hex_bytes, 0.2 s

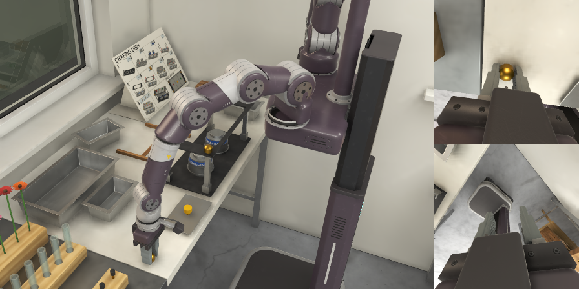R 400 838 1785, 0 100 0, 86 0 51, 46. L -154 1066 1001, 0 100 -1, 39 1 92, 27. Base. Camera 1861, 2 55 83, 100 -4 0

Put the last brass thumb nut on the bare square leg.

80080080080080080082A8037FD7EE800800800C8E800800800
